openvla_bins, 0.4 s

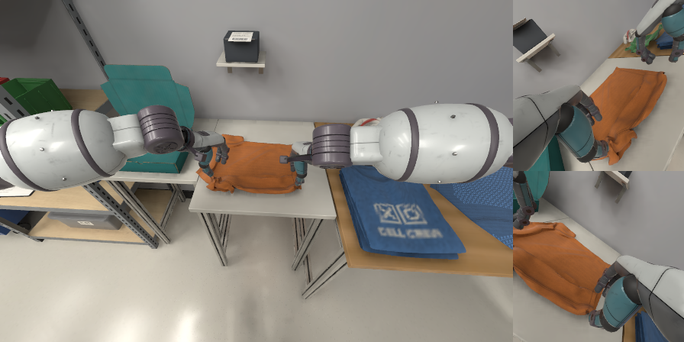R 138 10 645, 0 66 75, 0 -75 66, 40, tips 22 28 153, 30 88 154, 6 89 154. L -138 -19 648, 0 64 77, -46 68 -57, 44, tips 21 -26 153, 30 -90 155, 5 -91 155. Base. Head 0 48. Camera 584, 0 -67 -74

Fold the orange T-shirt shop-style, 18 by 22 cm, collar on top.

128 128 128 128 128 128 86 128 128 128 128 128 128 128 128 128 134 145 123 123 113 110 96 128 128 128 128 128 128 128 128 128 128 128 128 128 128
